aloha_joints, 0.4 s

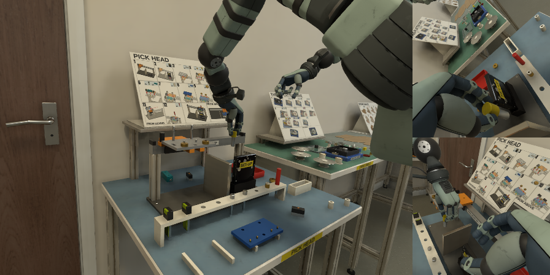R joints 155 34 8 107 -17 -35 -18, 481 -150 391, -28 50 -82, 87 50 0, 29, tips 12 18 105, 20 60 105, 5 61 105, -8 34 55. L joints 133 -3 0 92 -40 -22 -49, 526 49 265, 0 0 -100, -27 96 0, 11, tips 12 -27 104, 20 -51 105, 5 -50 105, -9 -36 47. Torso joints 778. Base. Camera -27 565 401, 79 -58 -21, -58 -81 5
[2.328, -0.058, 0.005, 1.597, -0.701, -0.384, -0.858, 0.13, 0.012, -0.027, 0.104, 0.020, -0.051, 0.105, 0.005, -0.050, 0.105, -0.009, -0.036, 0.047, 2.706, 0.602, 0.137, 1.872, -0.295, -0.606, -0.318, 0.36, 0.012, 0.018, 0.105, 0.020, 0.060, 0.105, 0.005, 0.061, 0.105, -0.008, 0.034, 0.055, 0.778, 0.000, 0.000, 0.000]

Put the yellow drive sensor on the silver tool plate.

[2.495, 0.005, -0.080, 1.756, -0.548, -0.260, -0.633, 0.00, 0.013, -0.036, 0.102, 0.019, -0.045, 0.103, 0.005, -0.046, 0.104, -0.009, -0.036, 0.047, 2.705, 0.601, 0.137, 1.871, -0.294, -0.606, -0.317, 0.37, 0.013, 0.018, 0.104, 0.020, 0.060, 0.105, 0.005, 0.061, 0.105, -0.008, 0.034, 0.055, 0.778, 0.000, 0.000, 0.000]
